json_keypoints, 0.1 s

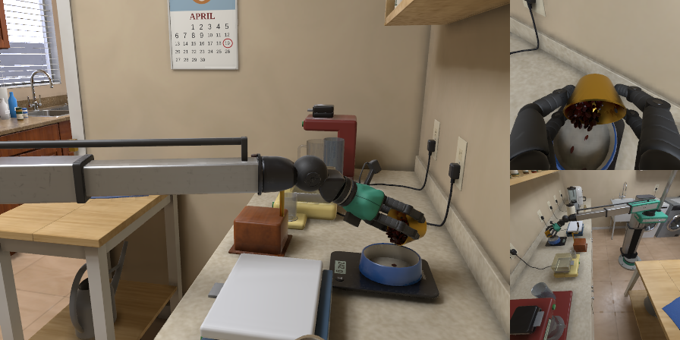R 413 -1225 126, 29 -82 -50, -85 -46 26, 55, tips 19 -35 146, 18 36 146, -18 39 146, -18 -40 146. Camera -484 -1092 474, 94 21 -26, 21 -98 0
{"arm": {"points": [378.5, -1126.8, 185.4, 445.2, -1207.9, 116.1, 381.2, -1242.2, 135.6], "thumb": [18.8, -35.3, 146.2], "index": [18.4, 35.8, 146.2], "middle": [-18.4, 38.6, 145.9], "ring": [-18.4, -40.0, 146.3]}}

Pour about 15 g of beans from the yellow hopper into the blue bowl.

{"arm": {"points": [377.2, -1127.3, 184.9, 438.1, -1211.4, 117.6, 385.9, -1238.5, 131.2], "thumb": [18.7, -24.8, 144.2], "index": [18.4, 20.1, 143.3], "middle": [-18.4, 26.1, 144.1], "ring": [-18.4, -25.3, 144.4]}}
